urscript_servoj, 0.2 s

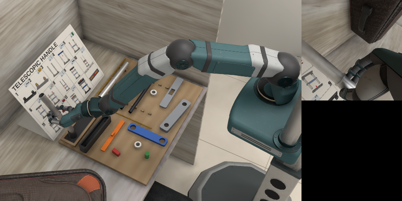R joints -34 72 71 -34 -88, 736 423 201, 96 -7 -27, 3 99 -16, 18, tips 16 29 124, 22 62 126, 5 63 125. Torso joints 745. Base. Camera -82 989 1456, 34 -51 -79, -83 -56 1
servoj([-0.6010, 1.2521, 1.2345, -0.5997, -1.5335])
rq_move(206)
set_thumb([0.016, 0.029, 0.124])
set_index([0.022, 0.062, 0.126])
set_middle([0.005, 0.063, 0.125])
set_torso([0.745])
set_base([0.000, 0.000, 0.0000])

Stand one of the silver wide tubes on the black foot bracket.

servoj([-0.6013, 1.2478, 1.2709, -0.6666, -1.5337])
rq_move(246)
set_thumb([0.018, 0.045, 0.119])
set_index([0.021, 0.050, 0.122])
set_middle([0.004, 0.059, 0.123])
set_base([0.000, 0.000, 0.0003])
